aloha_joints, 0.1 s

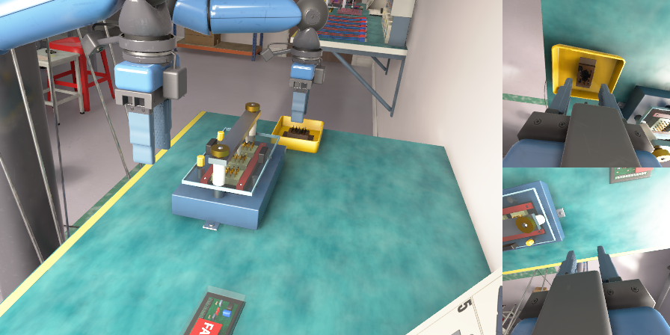R joints -10 -20 130 0 -109 8, 300 -180 160, 1 -1 -100, 3 -100 1, 42. L joints 14 1 93 0 -94 -12, 434 304 69, 0 0 -100, 3 -100 0, 52. Torso joints 822. Base. Camera 565 -693 425, -21 87 -45, 96 26 6
[0.244, 0.021, 1.630, 0.001, -1.649, -0.215, 0.55, -0.166, -0.353, 2.264, -0.007, -1.906, 0.135, 0.45, 0.822, 0.000, 0.000, 0.000]

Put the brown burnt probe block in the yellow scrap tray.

[0.224, -0.024, 1.814, 0.001, -1.788, -0.196, 0.74, -0.166, -0.353, 2.264, -0.007, -1.906, 0.135, 0.45, 0.822, 0.000, 0.000, 0.000]
